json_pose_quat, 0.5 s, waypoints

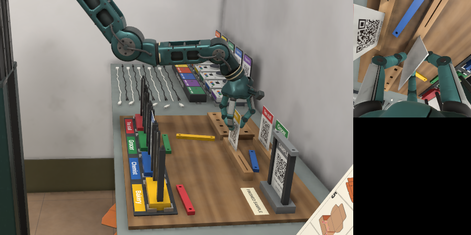R 610 -91 113, 0 0 -100, -100 1 0, 29, tips 0 -23 153, 20 11 152, -20 11 152. Base. Camera 202 -1348 633, 16 92 -36, 99 -16 5
{"arm": {"position": [0.610, -0.091, 0.113], "rotation": [0.003, 0.703, -0.711, 0.001], "gripper": 0.029, "thumb": [0.000, -0.023, 0.153], "index": [0.020, 0.011, 0.152], "middle": [-0.020, 0.011, 0.152]}, "base": [0.000, 0.000, 0.000]}

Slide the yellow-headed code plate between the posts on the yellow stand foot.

{"arm": {"position": [0.609, -0.092, 0.112], "rotation": [0.000, 0.703, -0.711, -0.002], "gripper": 0.023, "thumb": [0.000, -0.018, 0.153], "index": [0.017, 0.009, 0.153], "middle": [-0.017, 0.009, 0.153]}}
